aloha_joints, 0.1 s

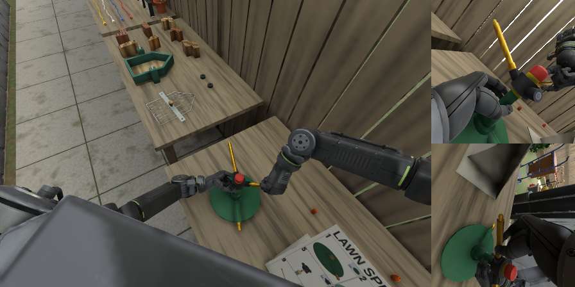R joints 70 30 -101 93 105 -70 -149, 393 -45 181, 12 49 -86, -94 -22 -25, 1, tips 13 31 104, 13 50 105, 6 38 53, -9 36 47, -18 35 43. L joints 4 20 -33 62 143 -52 -46, 390 39 99, -19 -98 -4, -98 19 -1, 16, tips 13 -25 104, 20 -54 105, 5 -54 105, -9 -36 47, -18 -35 43. Torso joints 912. Base. Camera 121 23 770, 52 18 -83, 33 -94 0
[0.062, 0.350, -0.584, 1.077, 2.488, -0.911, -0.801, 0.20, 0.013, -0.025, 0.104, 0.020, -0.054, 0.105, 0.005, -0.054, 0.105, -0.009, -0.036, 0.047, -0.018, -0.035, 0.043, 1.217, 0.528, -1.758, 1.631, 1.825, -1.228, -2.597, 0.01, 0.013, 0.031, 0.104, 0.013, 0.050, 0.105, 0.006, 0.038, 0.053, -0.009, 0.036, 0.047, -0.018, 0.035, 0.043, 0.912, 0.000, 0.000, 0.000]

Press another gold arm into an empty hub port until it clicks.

[0.060, 0.352, -0.582, 1.077, 2.489, -0.914, -0.802, 0.01, 0.015, -0.043, 0.098, 0.018, -0.041, 0.101, 0.004, -0.045, 0.102, -0.009, -0.036, 0.046, -0.018, -0.035, 0.043, 1.217, 0.525, -1.757, 1.630, 1.825, -1.227, -2.594, 0.00, 0.014, 0.043, 0.100, 0.015, 0.039, 0.101, 0.006, 0.037, 0.054, -0.009, 0.036, 0.047, -0.018, 0.035, 0.043, 0.912, 0.000, 0.000, 0.000]
